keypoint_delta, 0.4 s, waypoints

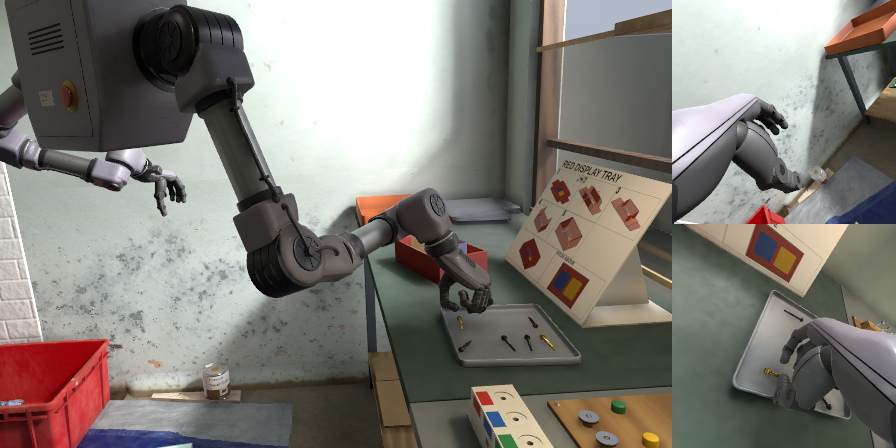R 223 425 910, -16 99 4, 96 16 -25, 6, tips 15 31 108, 22 61 110, 5 44 74, -11 40 66, -27 38 59. L -492 280 1434, 8 97 23, -31 24 -92, 70, tips 15 -4 124, 24 -89 125, 5 -89 125, -15 -90 122, -37 -90 109. Base. Camera 450, -1 25 97, 100 5 0

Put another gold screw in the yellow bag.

R499522501496500500505501499t500500500i500500500m500500499r500500500l500500500 L500500500498500501498500501t500499500i500500500m500500500r500500500l500500500 B500499500
